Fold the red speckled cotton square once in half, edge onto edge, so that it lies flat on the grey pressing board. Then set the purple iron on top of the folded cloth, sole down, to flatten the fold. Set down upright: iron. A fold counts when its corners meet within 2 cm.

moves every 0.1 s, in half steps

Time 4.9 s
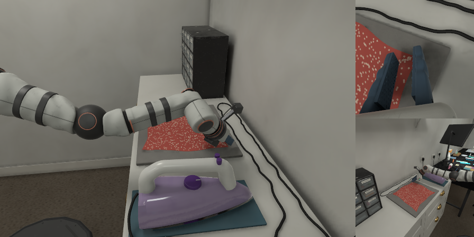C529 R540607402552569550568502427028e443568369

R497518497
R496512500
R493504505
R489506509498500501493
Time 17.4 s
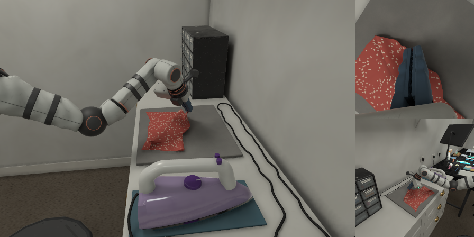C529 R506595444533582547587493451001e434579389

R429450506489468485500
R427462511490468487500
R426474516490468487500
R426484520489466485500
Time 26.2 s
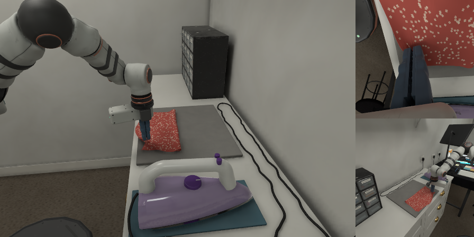C529 R472604406502600501594498534002e438510359

R543464515
R531474511
R512486504
R487504490
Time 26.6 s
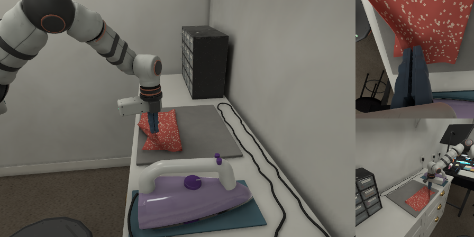C529 R477599408502600501594498535002e436505368

R467520483
R459532480
R462538481
R473532487
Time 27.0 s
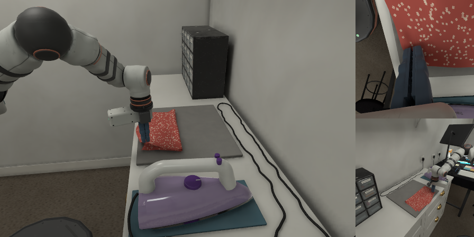C529 R469607403502600501594498535002e439514354

R485522491
hold
R497502499
hold
hold
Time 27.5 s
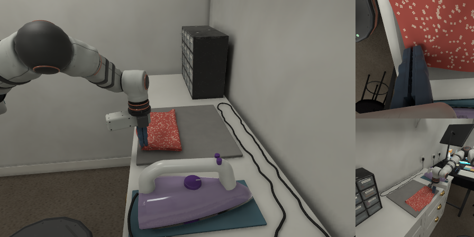C529 R468609402502600501594498535002e440519350

R498504501
R498506501500500500511
R498504501
hold
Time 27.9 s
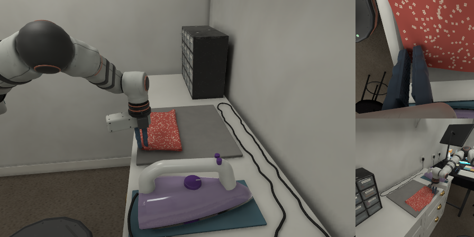C529 R468610402502600501594498534013e440519350

hold
R498496501
R498486501
R496472502
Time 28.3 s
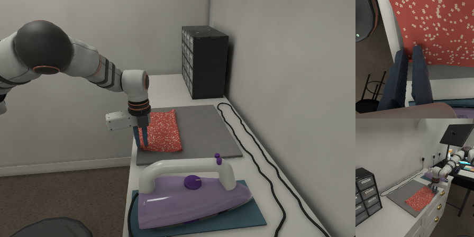C529 R468608402502600501594498535013e439519349

R492450506
R487434510
R485444511
R486464508
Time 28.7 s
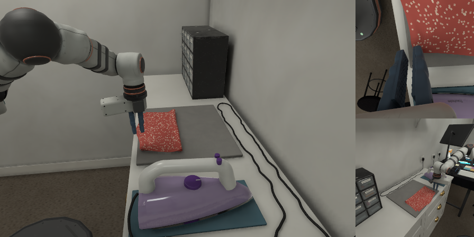C529 R466596404502600501594498535013e437514348

R493484505
hold
hold
hold
R498498501
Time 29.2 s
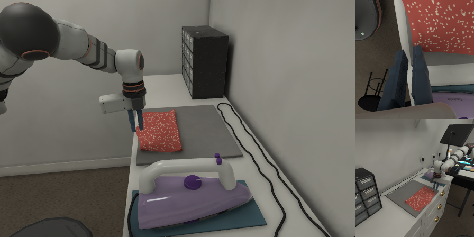C529 R465595404502600501594498535013e436512348

R501496502501500497500
R510494502505502496500
R519490505507502495500
R531486507510504494500
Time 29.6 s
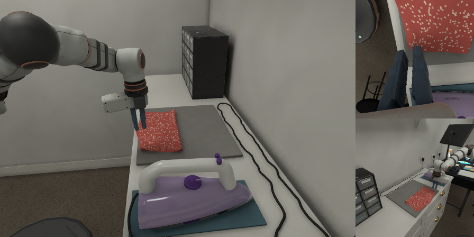C529 R469593405505600505594494533013e436515345

R541482509514506492500
R551480507517508489500
R558480504519510488500
R562482502519512488500
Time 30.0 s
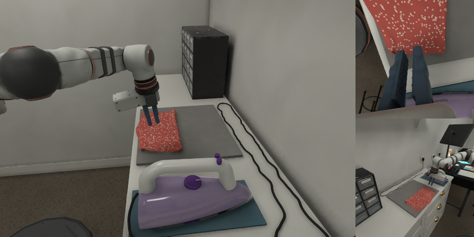C529 R481589406513598518595483525013e437527339

R564484502519514488500e502582484
R562490502521516489500e508602492
R559500506520518492500e506606504
R554508510519518494500
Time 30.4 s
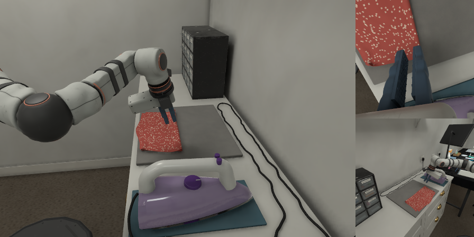C529 R494587406522593531596474510013e438547338

R544516518519518499500
R532528530517518504500
R520532542514516507500
R507534558510512509500
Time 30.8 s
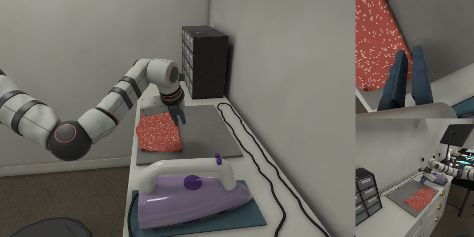C529 R501594413522589539597478495013e439568350

R491534571507508512500
R478530583505504513500
R468522589504500514500
R459512593502498514500
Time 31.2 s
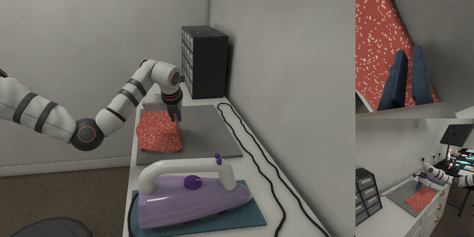C529 R496600432512590542599490493013e437579373

R451504590501494513500
R449496584499492509500
R449490575497492508500
R453488563497492508500
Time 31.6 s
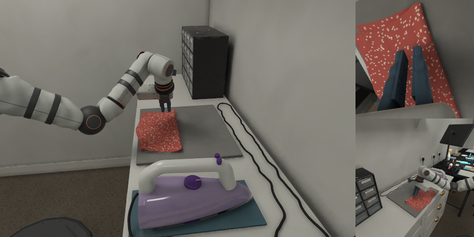C529 R485599450503591541600497499013e432580393

R459488552499492507500
R467488540500492504500
R478490524
R488494512500498500500
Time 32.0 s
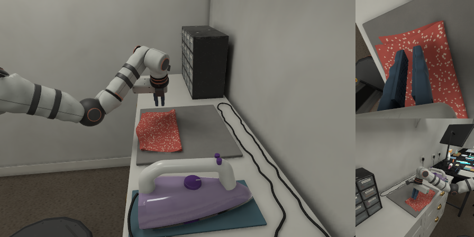C529 R480597458499591541600500503013e429578402

hold
hold
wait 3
R497498497
hold
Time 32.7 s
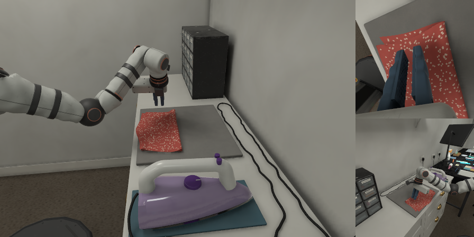C529 R479597457498591541600500504013e429578402

hold
hold
R503510501
R508524503
R512536502
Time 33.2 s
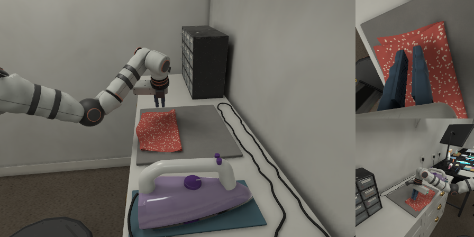C529 R480600458498591541600500504013e429578402

R512544502
R507538501
R500526500
R497518499
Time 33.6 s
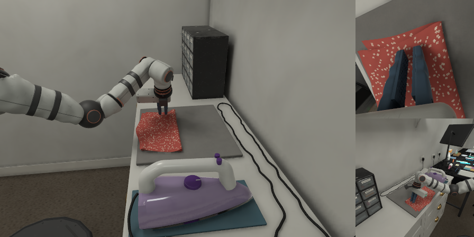C529 R482608458498591541600500504013e428579401

R498512501
R502506506
R508500508
R511500511
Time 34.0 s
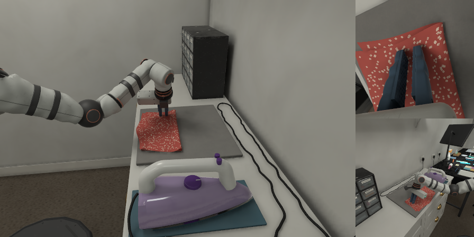C529 R483610459498591541600500504013e428578402

R512502512
R512502512
R511500511
R507500506
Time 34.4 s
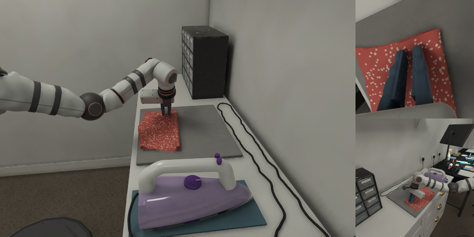C529 R486610461498591541600500504013e429574405

hold
hold
R495502498
R491500493
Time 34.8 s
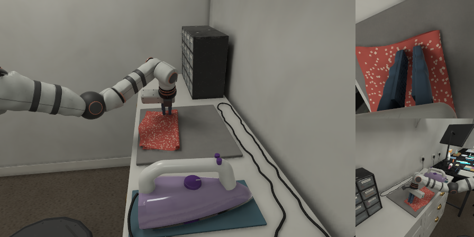C529 R486610461498591541600500504013e429574405

R488500492
R488502492
R491502493
hold
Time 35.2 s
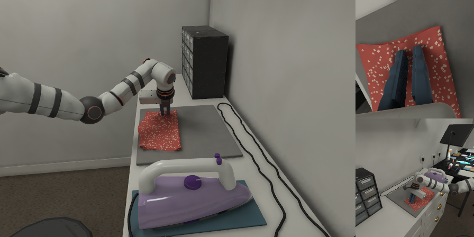C529 R485610460499591541600500504012e429577403

hold
hold
R497488497
R498474494
R499456481500498500500
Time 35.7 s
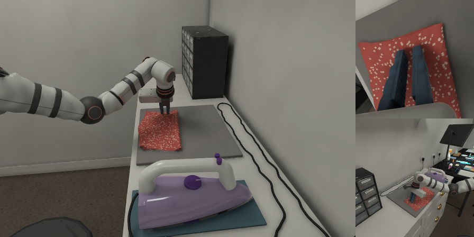C529 R485607459498591541600500504013e429576403

R499446461500494500500
R499454435500488500500
R499470416500482500500
R499482405500478500500
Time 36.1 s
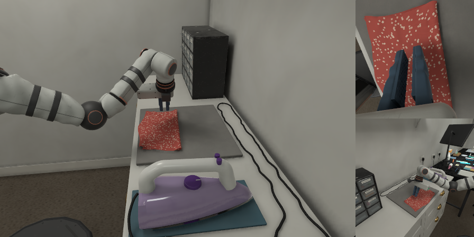C529 R485598447495591541599500512013e434577393

R498490403498476501500
R498496403498476501500
R498500403500476500500
R500502407501480502500
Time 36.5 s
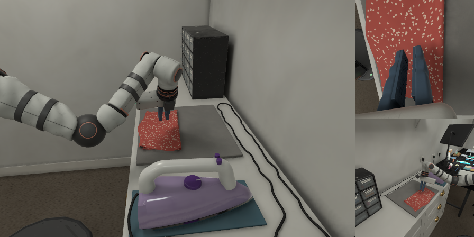C529 R485597425489591539596499529013e439576370

R499500416501484502500
R498498438500490500500
R497498462498494501500
R498498484
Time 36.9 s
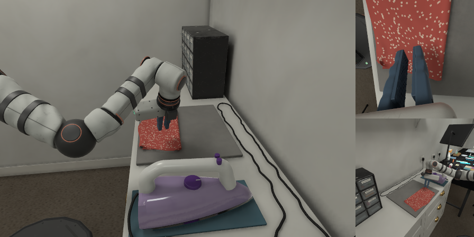C529 R485597411485591538593500538013e439569354

hold
hold
R496512502
R496526502
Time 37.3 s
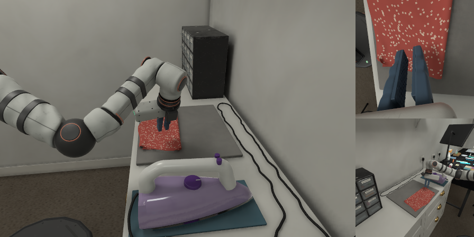C529 R485599411484591537593500538013e439569354

R499536503
R499542503
R498534501
R497524499
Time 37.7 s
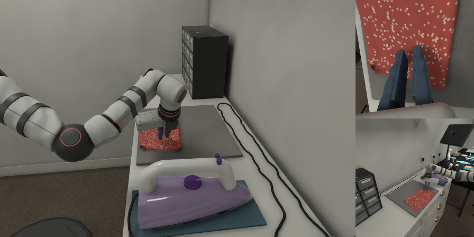C529 R485607411484591538593500538013e438572354

R497516499
R498512501
R499508498
R502502495
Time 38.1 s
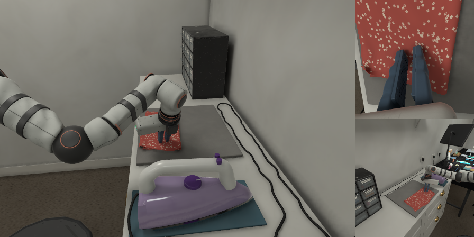C529 R485610411484591538593500538013e437574354

R503500492
R503498492
R500492496
R500482500
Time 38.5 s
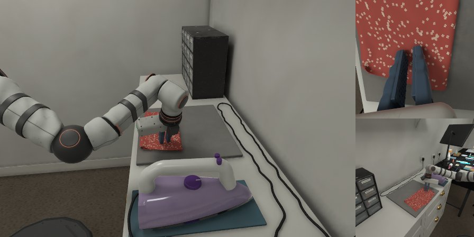C529 R486609410484591538593500538013e437573353

R498464501
R496448502500500500540
R498442501500500500540
R498448501502500499540
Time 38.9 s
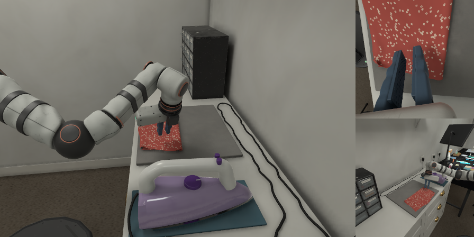C529 R486599410484591537593500538025e439569354

R498468501502500499537
R498490501500500500500
R498498501
hold
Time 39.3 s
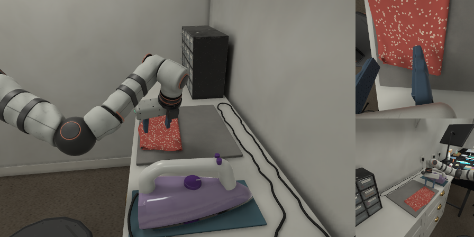C529 R486595410485591538593500537062e440568354

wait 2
R498498501
R498490501e500492500
R498480501e500480500
R497470499e500470500
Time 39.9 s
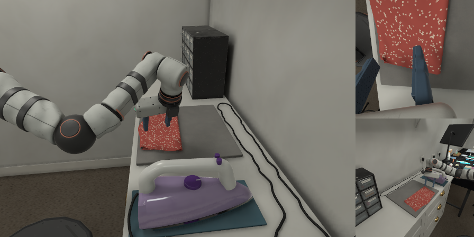C529 R487593410485591538593500537062e440565354

R496464500e500464500
R498456501e500460500
R498448501e502456504
R498452501e501458502
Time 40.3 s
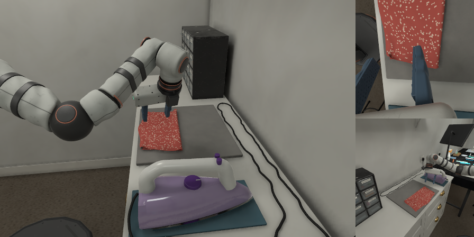C529 R486583410485591538593500537062e440557354

R497460499e500460500
R497460499e500460500
R498458501e500460500
R496458502e500460500
